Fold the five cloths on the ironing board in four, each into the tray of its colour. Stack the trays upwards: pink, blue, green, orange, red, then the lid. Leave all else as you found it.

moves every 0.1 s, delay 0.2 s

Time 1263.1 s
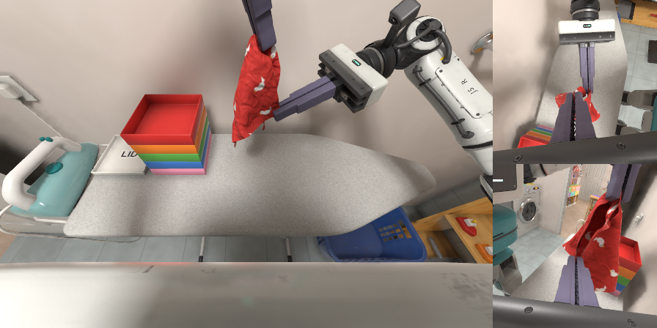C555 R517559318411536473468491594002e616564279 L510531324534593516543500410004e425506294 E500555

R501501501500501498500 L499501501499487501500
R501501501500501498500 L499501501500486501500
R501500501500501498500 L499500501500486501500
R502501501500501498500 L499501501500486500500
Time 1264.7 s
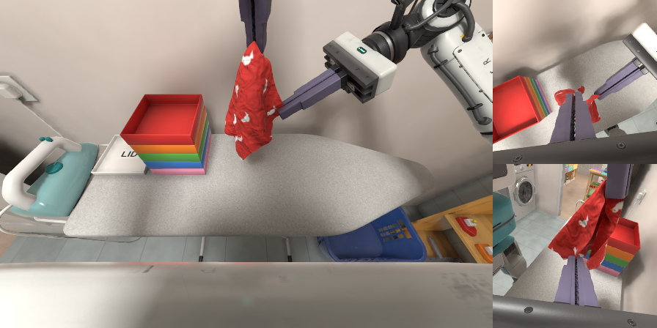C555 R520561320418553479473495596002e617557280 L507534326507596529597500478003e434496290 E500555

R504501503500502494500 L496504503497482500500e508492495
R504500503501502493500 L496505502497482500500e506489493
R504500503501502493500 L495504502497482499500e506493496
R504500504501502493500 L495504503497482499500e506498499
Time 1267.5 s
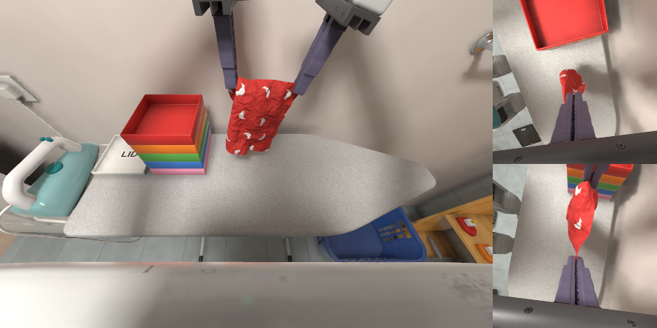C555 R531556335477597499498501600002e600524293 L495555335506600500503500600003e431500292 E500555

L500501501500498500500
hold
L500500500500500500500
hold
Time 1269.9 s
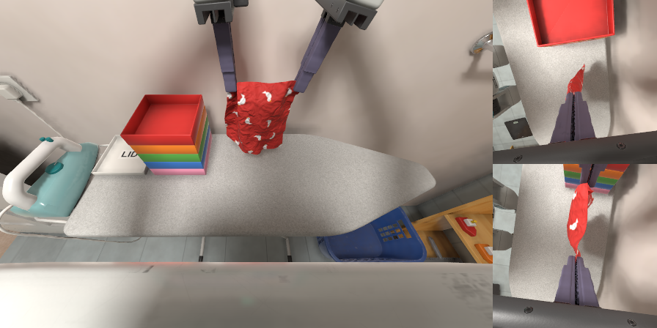C555 R531556335479598500499500600002e599522294 L495556335507600500500500600003e430501292 E500555

hold
hold
hold
hold
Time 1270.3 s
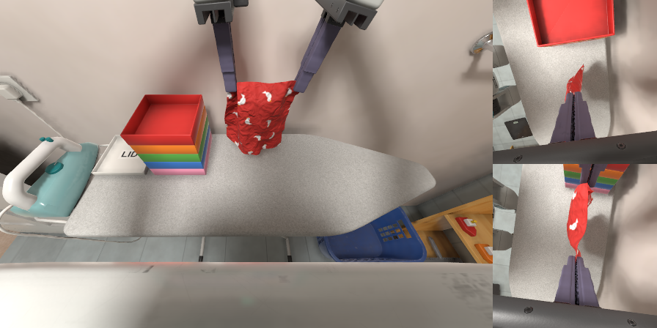C555 R531556335479598500499500600002e599522294 L495556335507600500500500600003e430500292 E500555

hold
hold
hold
hold
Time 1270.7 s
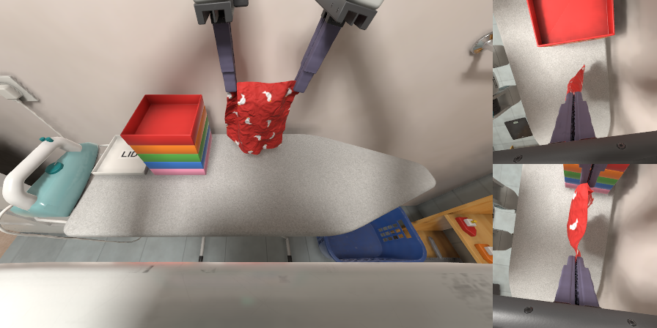C555 R531556335479598500499500600002e599522294 L495556335507600500500500600003e430500292 E500555

hold
hold
hold
hold
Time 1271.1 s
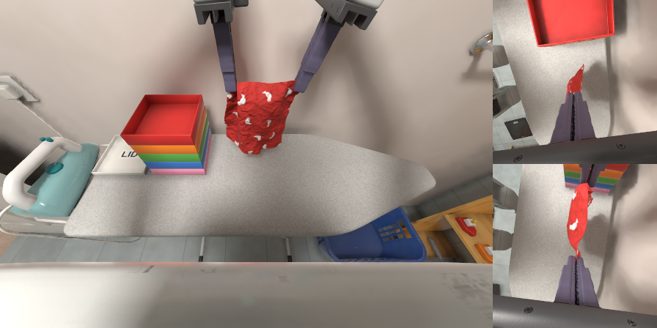C555 R531556335479598500499500600002e599522294 L495556335507600500500500600003e430501292 E500555

hold
hold
hold
hold
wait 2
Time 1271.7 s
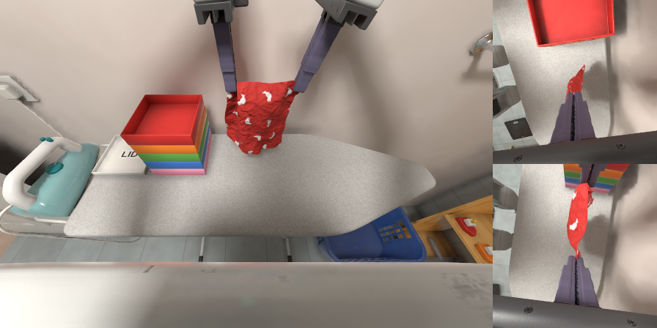C555 R531556335479598500499500600002e599522294 L495556335507600500500500600003e430500292 E500555

R500502501 L498502501
R501503502500500499500e501496498 L496503501
R502503502e500492498 L495503501
R502503501500500499500e501495498 L495503501
R502503501e501498499 L496503501
R502503502 L496503502500500501500
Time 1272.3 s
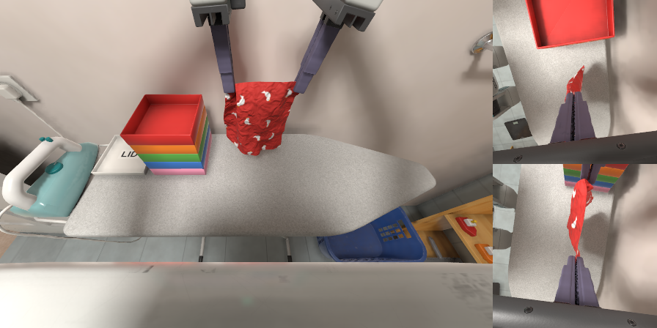C555 R532557336481598500499500600002e599520293 L493557336507600500500500600003e428501292 E500555

R502503502500500499500 L496503502
R502504502 L495504501
R501503501 L495504501
R501503501500501499500 L495503501
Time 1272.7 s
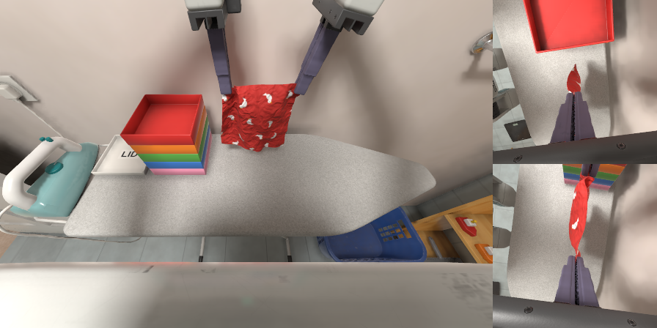C555 R532559336481598500499500600002e599520293 L491559336506600500500500600003e427502292 E500555

R502503502 L496502501
L497502501
L499501501
hold
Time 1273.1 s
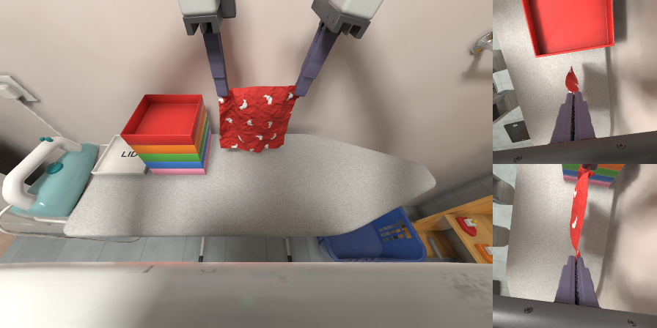C555 R533560337482598500500500600002e599520293 L489560337506600500500500600003e425502292 E500555

hold
hold
hold
hold
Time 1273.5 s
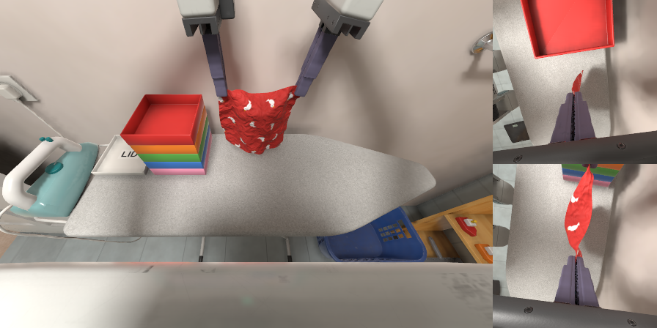C555 R533560337482598500500500600002e599520293 L489560337506600500500500600003e425502292 E500555

hold
hold
hold
R500501500
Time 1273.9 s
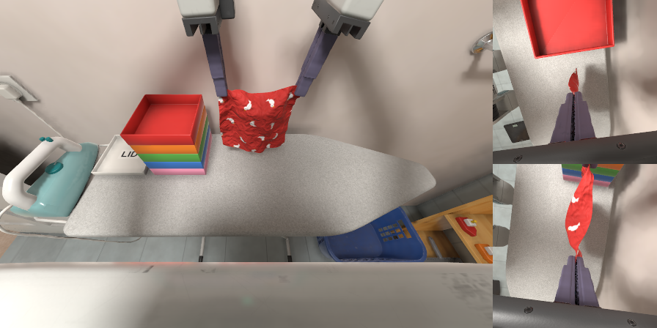C555 R533560337482598500500500600002e599520293 L489560337506600500500500600003e425502292 E500555

hold
hold
hold
hold
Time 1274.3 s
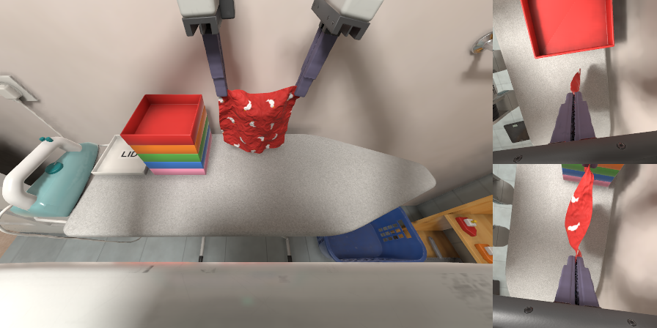C555 R533560337482598500500500600002e599521293 L489560337506600500500500600003e425502292 E500555

hold
hold
hold
hold
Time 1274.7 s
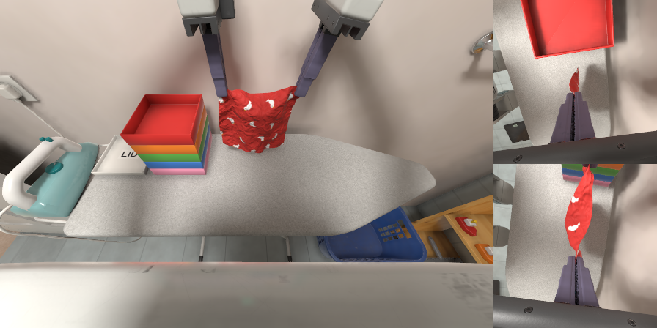C555 R533560337482598500500500600002e599521293 L489560337506600500500500600003e425502292 E500555

R503507502501500500500 L501507502502500502500
R506514503503500501500 L502514504503500503500
R507519502503500501500 L502519502503499503500
R506521500503500501500 L502521500503499502500
